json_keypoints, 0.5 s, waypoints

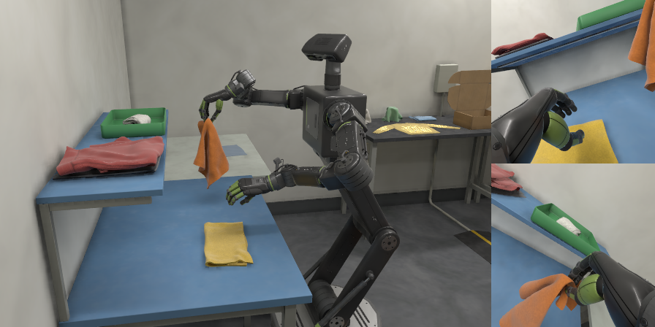R 511 -91 1194, 29 1 -96, 95 -13 29, 7, tips 14 35 125, 21 57 126, 4 58 125, -12 52 122, -27 54 109. L 440 198 954, 49 -34 -80, -87 -15 -47, 38, tips 15 -20 124, 21 -74 125, 4 -74 125, -13 -74 122, -28 -77 109. Base. Camera 623 1635 1574, -14 -94 -31, -99 16 -1
{"right": {"points": [476.5, -91.5, 1309.0, 498.2, -89.1, 1190.2, 524.3, -92.6, 1198.1], "thumb": [14.0, 35.3, 124.5], "index": [21.0, 57.5, 125.9], "middle": [4.0, 58.2, 125.5], "ring": [-12.4, 51.8, 121.8], "little": [-27.5, 53.7, 109.4]}, "left": {"points": [381.3, 238.6, 1050.8, 414.3, 193.4, 940.7, 465.2, 202.1, 967.9], "thumb": [15.2, -20.2, 123.9], "index": [21.1, -73.6, 125.1], "middle": [4.1, -73.7, 125.0], "ring": [-12.8, -74.1, 121.5], "little": [-27.7, -76.5, 109.1]}, "base": [0.0, 0.0, 0.000]}

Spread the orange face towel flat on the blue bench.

{"right": {"points": [490.8, -76.9, 1302.4, 515.3, -76.6, 1184.5, 533.2, -83.5, 1189.9], "thumb": [15.0, 38.3, 124.5], "index": [20.7, 54.3, 125.0], "middle": [4.1, 57.2, 125.2], "ring": [-12.4, 50.8, 121.8], "little": [-27.5, 52.7, 109.4]}, "left": {"points": [399.9, 226.3, 1079.8, 428.5, 158.4, 980.5, 481.3, 180.2, 998.9], "thumb": [15.2, -19.8, 123.9], "index": [21.0, -73.7, 125.0], "middle": [4.1, -74.7, 125.0], "ring": [-12.8, -75.1, 121.6], "little": [-27.6, -76.9, 109.1]}, "base": [-0.2, 0.0, 0.000]}
